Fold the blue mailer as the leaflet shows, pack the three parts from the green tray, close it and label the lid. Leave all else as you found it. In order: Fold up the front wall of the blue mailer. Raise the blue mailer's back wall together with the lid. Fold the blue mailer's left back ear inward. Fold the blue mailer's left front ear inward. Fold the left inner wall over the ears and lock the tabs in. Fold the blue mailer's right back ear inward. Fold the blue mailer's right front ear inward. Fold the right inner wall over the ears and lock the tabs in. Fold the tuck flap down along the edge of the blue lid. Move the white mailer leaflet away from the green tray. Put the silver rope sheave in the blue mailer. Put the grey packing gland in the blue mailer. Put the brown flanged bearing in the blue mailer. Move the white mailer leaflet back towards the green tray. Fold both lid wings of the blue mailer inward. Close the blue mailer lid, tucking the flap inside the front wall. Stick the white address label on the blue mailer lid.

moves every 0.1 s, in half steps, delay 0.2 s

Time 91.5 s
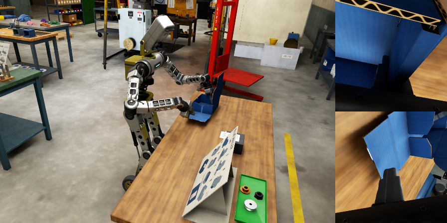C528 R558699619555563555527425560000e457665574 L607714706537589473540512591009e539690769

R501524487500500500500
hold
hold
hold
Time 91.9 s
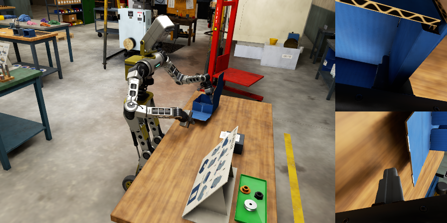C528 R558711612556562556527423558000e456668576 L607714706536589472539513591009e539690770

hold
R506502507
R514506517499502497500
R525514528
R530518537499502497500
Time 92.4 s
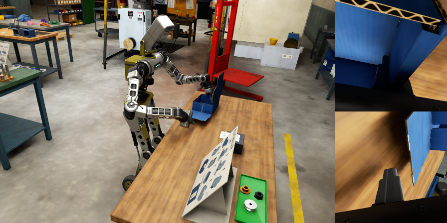C528 R558711613555562556527423559000e456669576 L607714706536589472540513591009e539690769

R531514538499504497500 L500500500500500500500
R527508532499506497500 L500500500503500499500
R518498523497506497500 L499500497506500496500
R511484516498506495500 L499502497510500493500
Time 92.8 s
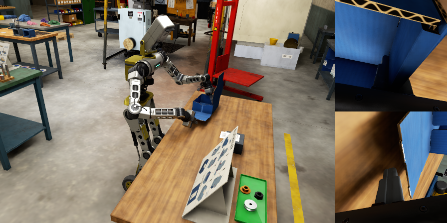C528 R565714620558561554526423559000e462673579 L607714706536589472540513591009e539690769

R507470514498508495500 L499502497510500493500
R508460517498508495500 L499504497510500493500
R513448525497508492500 L499504497507500494500
R517440531497510492500 L501504498506500496500
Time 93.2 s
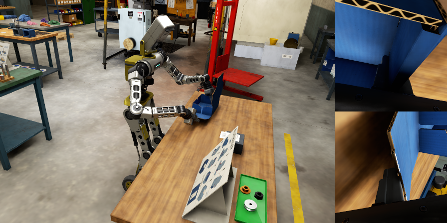C528 R567711624563560550527423558000e463674580 L607714705539589478540505592009e540689768

R520442539499510493500
R522446545501508494510
R521456551501506494500
R523466552502506495540
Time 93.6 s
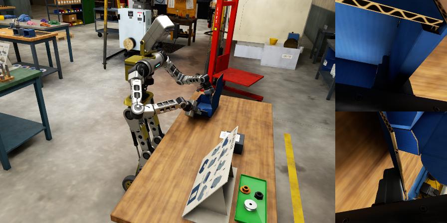C528 R571699631569557544527423558000e466673580 L607715705540590482540501591009e541689767

R522480549504504495540
R522490545504502495500e530518522
R519504541506500496500
R517512536506500496525
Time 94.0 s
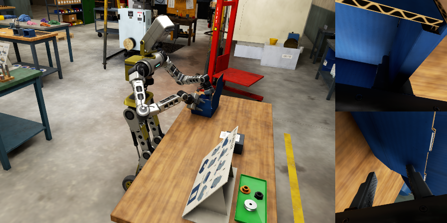C528 R576691642573554542526421556050e474678585 L607715705540590482540501592009e541689767

R518520534505500498500
R519520532
R518524530497500501500
R517526525492500503489
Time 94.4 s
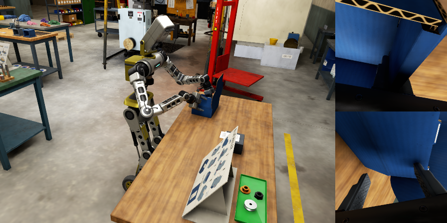C528 R581694651575550544524418552075e480684592 L607715705540590482540500592009e541689767

R515528520483500510500
R513530515471500516500
R513526510461500518500
R511526509456500520483
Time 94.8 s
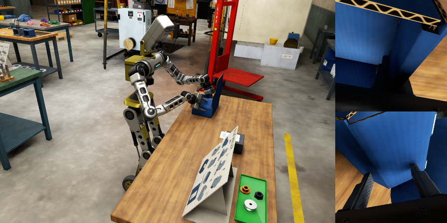C528 R584698656573555541526422557064e484685596 L607715705540590483539500592009e541689767

R509524504455500522500
R508520506459500519500
R508524501461500518500
R506524501466498518500
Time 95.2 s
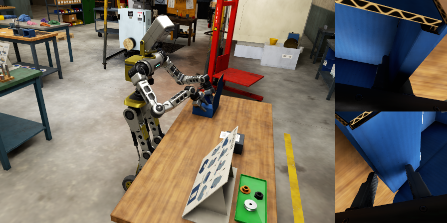C528 R585703657564574519536449578047e498681601 L608715706541590484538499592009e541689767

R505520498475498513500
R503516497483500508500
R501510498491500505500
hold
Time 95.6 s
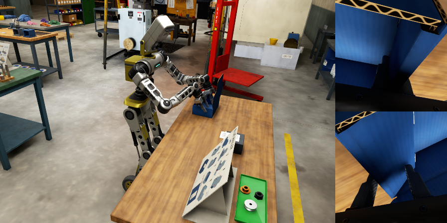C528 R586706657554584499540475588047e507677607 L607715706541590483539499592009e541689767

hold
R501508498497498501490
R502510496494498504490
R503512497489498506486
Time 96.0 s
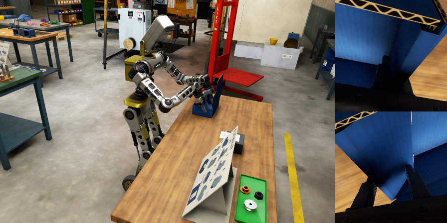C528 R587707657553585495541480589047e509676609 L607715706541590483539500592009e541689767

R504516495483496508500
R502516495485496509500
R500514496489496510506e513486506
R496512498493496512500e514484504
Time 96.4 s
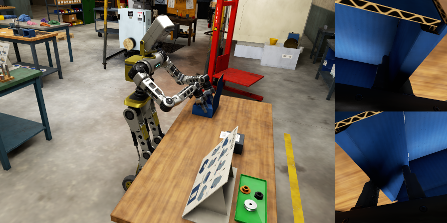C528 R587708656550586488540489591037e511674610 L607715706541590483539500592009e541689767

R493510501497498512500e512484503
R492510503500500511500e510486502
R495512502500500511500e509488504
R497520501501500512500e507496505
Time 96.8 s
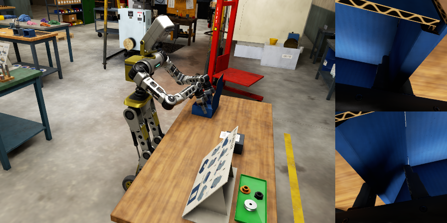C528 R586710656543589484538498592044e514671612 L607715705540590482540500592009e541689767

R500524500502500510500
R501522498502500505500
R501514498500500504500
R500506496
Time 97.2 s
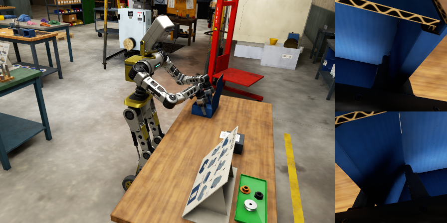C528 R586714656536592485538500592044e515670613 L607715705540590482540500592009e541689767

R501500494500500500489
R499496488
R497492488498500495484
R498492490497500492500
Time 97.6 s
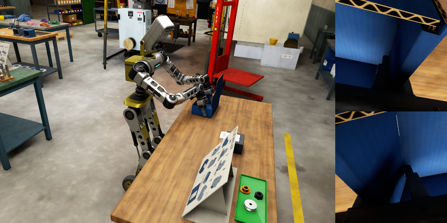C528 R585716656534593486538500592039e515671613 L607715705540590482540500592009e541689767

R497496492494500493490
R499494493494500493490 L501504503
R500494496493498490490
hold
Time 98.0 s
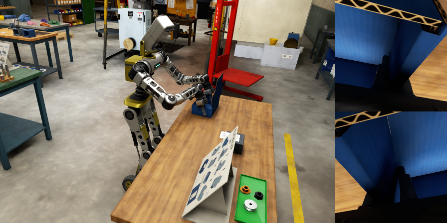C528 R585714653538591485539499592021e514671610 L607714705541589481540501592009e541689768

R502498501496498494500
hold
R502498501498498495493
R502498501498498495493
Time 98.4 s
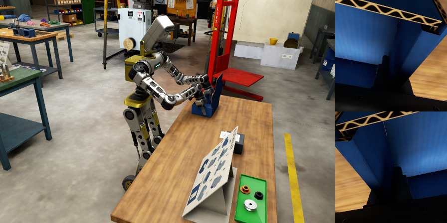C528 R584714653540590483539500592014e513671610 L607714705542589481540501592009e541689768

R503496503498498495495
R503496503498498495495
R503498503
hold
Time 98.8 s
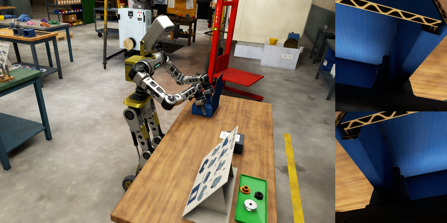C528 R584714652540590482540501592009e513671610 L607714705542589481540500592009e541689768

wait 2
R503504503501498494508
R503510503
R505516502498498495500
R504526502497498497510
R502532501499498497503
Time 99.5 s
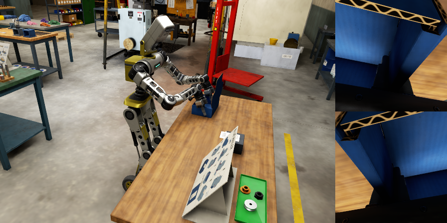C528 R585715652540590483539500592010e513671610 L607714705541589482540500592009e541689767

R501538498499500497500
R501540498
R502542496
R502542496
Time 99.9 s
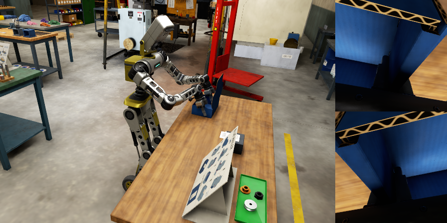C528 R585715653540590484538499592013e513671610 L607715705541590483539500592009e541689767

hold
hold
hold
R503528497495502491527
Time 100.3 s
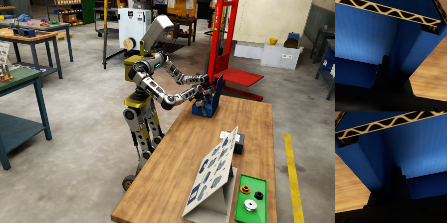C528 R585716653539591485538499592013e513671610 L607715706541590483539500592009e541689767

R503514497
R499486497
R492458499495502491510
R478428501
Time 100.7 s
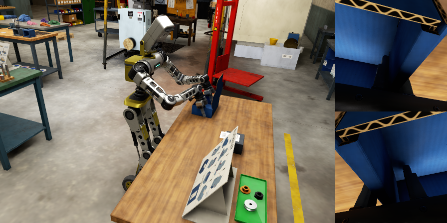C528 R584716653539591485538499592040e513671610 L607715705541590483539500592009e541689767

R462416503500500496500e502464470
R460418497513498495500e491458452
R465424489531496494500
R476432476552494492500
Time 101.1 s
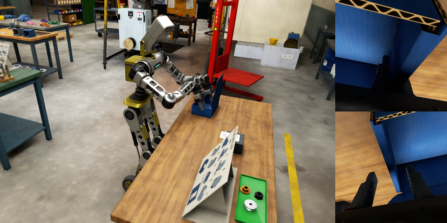C528 R578700654542589485538497592050e514667606 L607715705540590482540500592009e541689767

R484438467566492490500
R488440462573490488500
R491438461577490488500
R496436465576492492500
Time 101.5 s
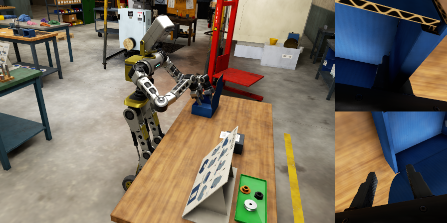C528 R573683647549582530531451582050e495666587 L607715705540590482540500592009e541689767

R501438468572498499500
R510448478567506516500
R518458488562512532500
R530464502556516547500
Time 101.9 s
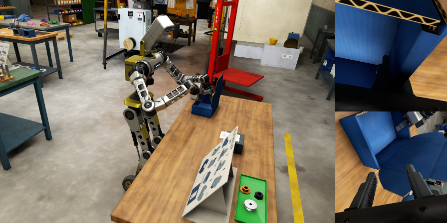C528 R572671640550556566528418549050e484669582 L607715705541590482540500592009e541689767

R535468509552516556500
R538470512551516562500
R539472511551518564500
R540470509550518561500
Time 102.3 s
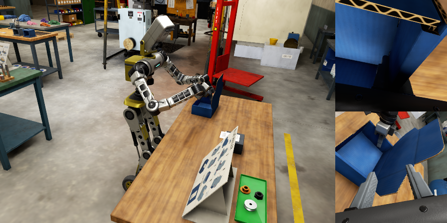C528 R580662641539539583568426503050e493669587 L607715705541590482540500592009e541689767

R540470509550518561500
R542470510550518561500
R540472509547518558500
R530478507535514544500
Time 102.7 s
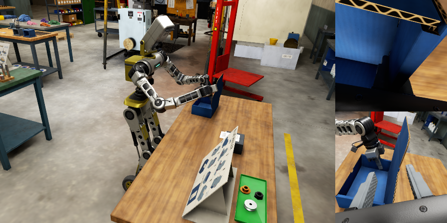C528 R588656642536525590590464474050e499667591 L607715705541590482540500592009e541689767

R519486502523508528500
R511494500512504512500
hold
hold
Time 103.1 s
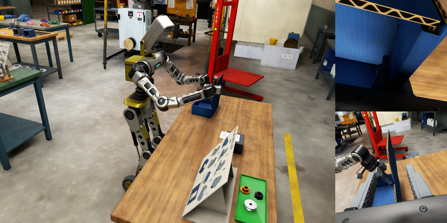C528 R594652644538514591592499462050e504666594 L607715705541590482540500592009e541689767

R500500500500500500500
R499500502
R503502512
R508506526
R516508544500502500500
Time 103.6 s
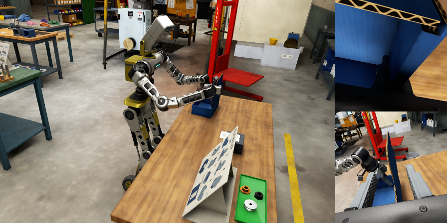C528 R594652645538514591592500461050e504666594 L607715705541590482540500592009e541689767

R521508557e517510527
R518508549500502500500e515510524
R511506533500502500460e509506515
R504504515500502500460e504502506
